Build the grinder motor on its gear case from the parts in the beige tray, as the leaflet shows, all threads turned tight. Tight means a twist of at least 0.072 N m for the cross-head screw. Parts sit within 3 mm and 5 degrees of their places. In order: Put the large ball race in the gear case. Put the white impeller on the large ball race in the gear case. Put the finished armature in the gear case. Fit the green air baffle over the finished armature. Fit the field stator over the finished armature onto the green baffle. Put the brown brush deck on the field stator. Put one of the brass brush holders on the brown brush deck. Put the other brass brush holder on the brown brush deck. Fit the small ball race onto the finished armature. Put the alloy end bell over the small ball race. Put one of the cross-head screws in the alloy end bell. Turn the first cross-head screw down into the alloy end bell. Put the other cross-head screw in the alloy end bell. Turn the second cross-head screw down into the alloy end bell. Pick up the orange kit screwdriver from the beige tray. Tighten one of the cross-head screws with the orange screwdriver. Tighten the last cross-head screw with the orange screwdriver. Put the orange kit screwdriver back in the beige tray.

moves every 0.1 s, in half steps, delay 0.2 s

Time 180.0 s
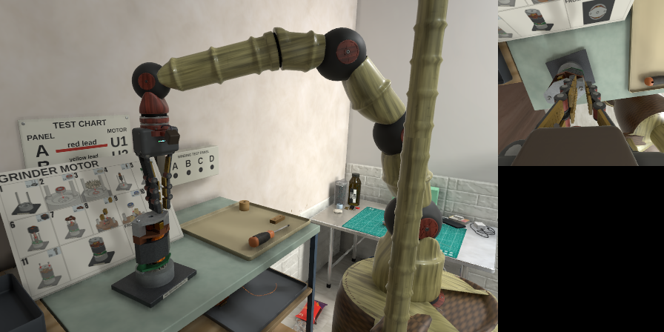C512 R446561426500600500565500576016e550478429

R501496493500376500500
R504496494499376498500
R506496493499376498500
R508496494500376500500
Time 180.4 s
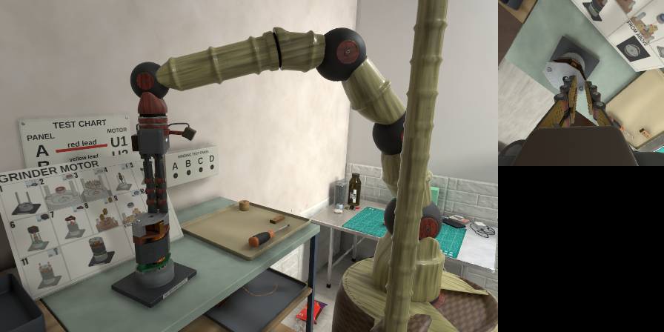C512 R445560425499600500482500598016e550478429

R508496494500376500500
R509496496500376500500
R510496498500378500500
R511496499500378500500
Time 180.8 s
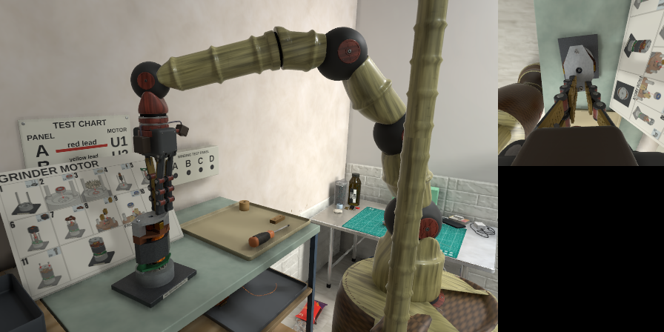C512 R446560424500600500412500547016e550477428

R509496500500376500500
R510498502500376500500
R509498505499376498500
R509496505499376498500
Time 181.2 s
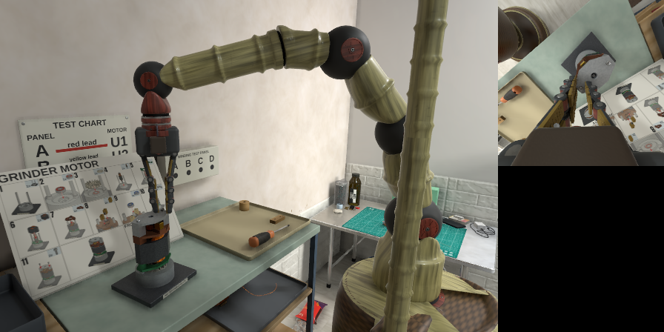C512 R448560424499600500408499461016e552477428

R507498506500378500484
R506498504500408500500
R505496502500456500500
hold
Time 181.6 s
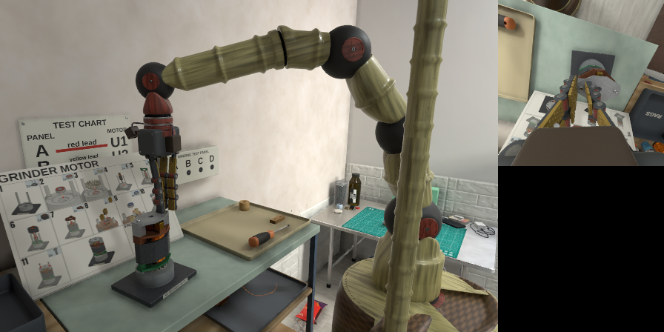C512 R449561425500600500462500407016e552476429

R502496499
R502496499500500500500
hold
hold
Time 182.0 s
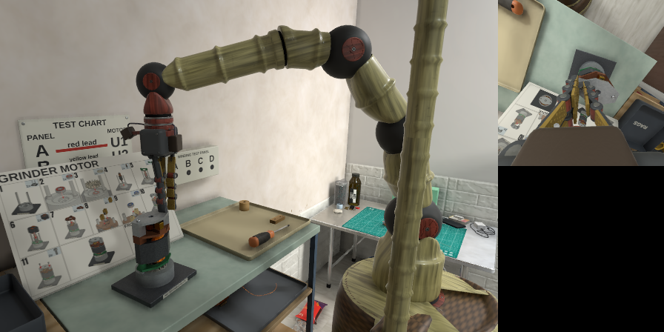C512 R449561425500600500481500402009e553476429

hold
R502496499501530502500
R500496496501578502500
R499496494501612502500
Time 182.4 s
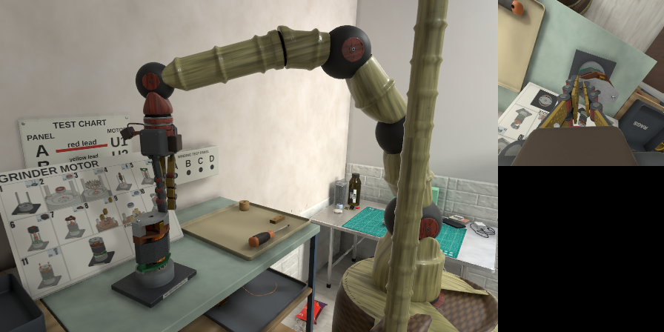C512 R449561425500600500479500402008e552477429

R497496495499622503500
R498496496499624503500
R496498497500624500500
R496498497500624500500
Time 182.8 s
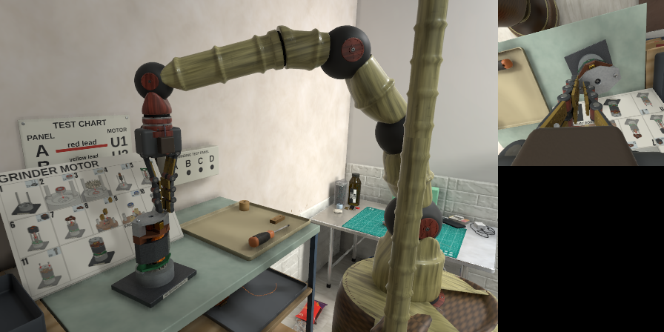C512 R448561424500600500422500437008e552477428

R496498500501624502500
R496498502501624502500
R497498504501624502500
R497498504499624503500
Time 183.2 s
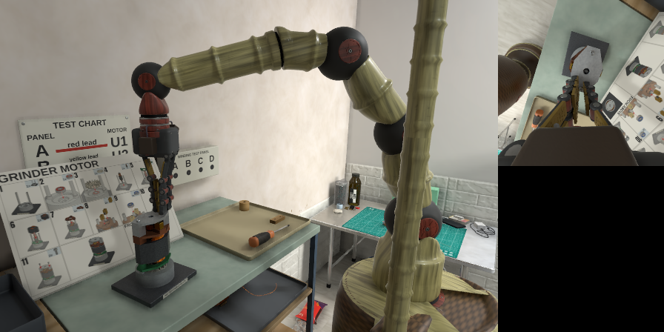C512 R447561424500600500405500532008e551477428

R498498505499624503500
R501498506501624502500
R501498506500624500500
R503498505500624500500
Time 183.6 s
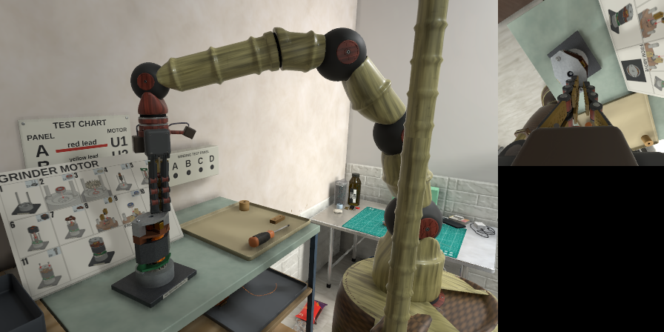C512 R446561425499600500466500594008e550478429

R505498506501624502500
R507498506501624502500
R507498506501622502500
R508498503500622500500
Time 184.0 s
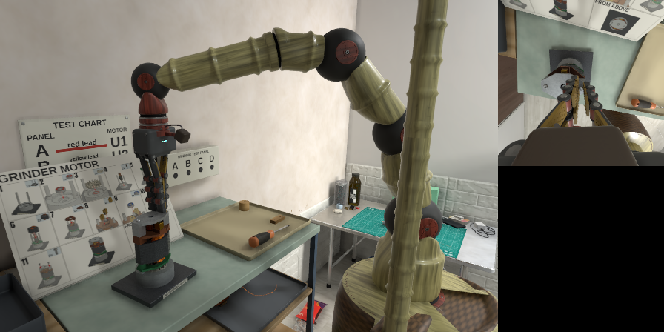C512 R446561426499600500552500585008e550478429

R510498502500624500500
R509498500500624500500
R509498500501624502500
R510498498501624502500
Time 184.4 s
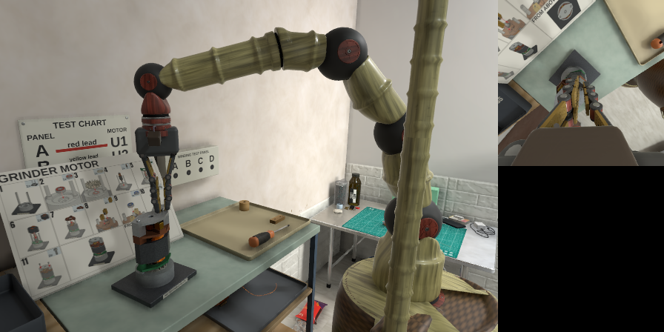C512 R447561427500600500599501513008e551477429

R509498496500624500500
R506498495500624500500
R506498495500624500500
R505498496500592500500
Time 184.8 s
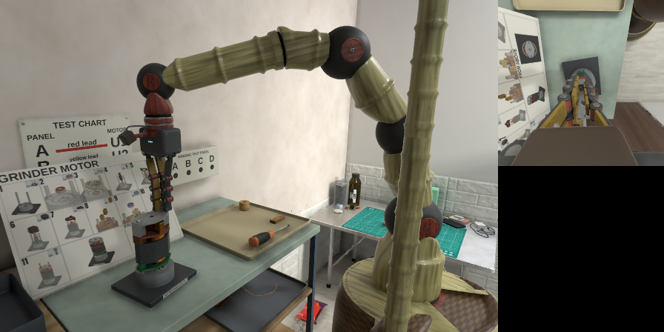C512 R448561426499600500572500431008e552477429

R504498498500544500500
hold
hold
R502498499500500500510
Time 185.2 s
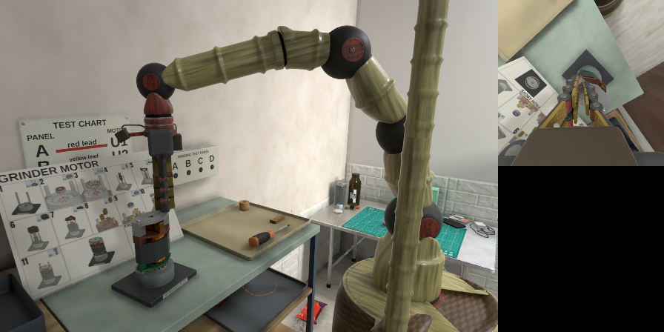C512 R449561426500600500527500404008e552477429

R502498499500500500507
hold
hold
hold
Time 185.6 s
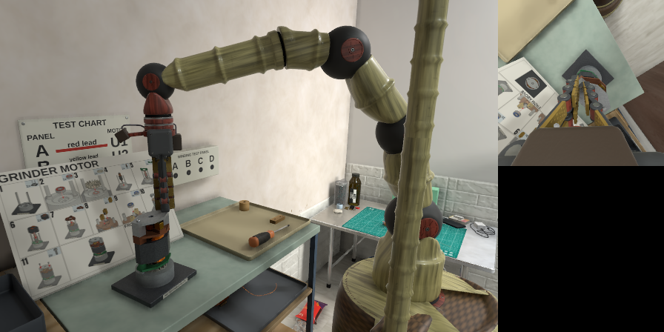C512 R449561426500600500526500404008e552477429

R504496500
hold
R504496503501468502500
R502494504500420500500
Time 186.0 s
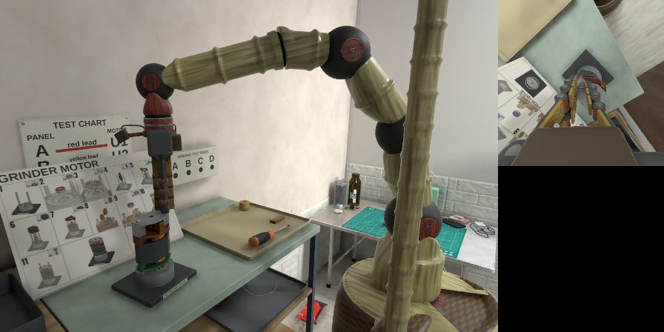C512 R449561425500600500527500404015e552477429

R500494504500388500500
R498494505500378500500
R497496504500376500500
R496496502500376500500
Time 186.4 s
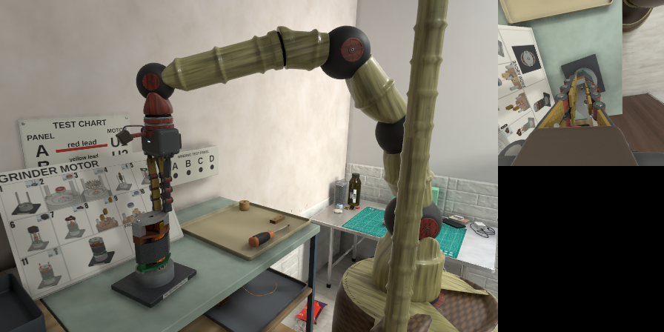C512 R448561426499600500576501434015e552477429

R496496500500376500500
R497496499500376500500
R496496497499376498500
R498496496499376498500
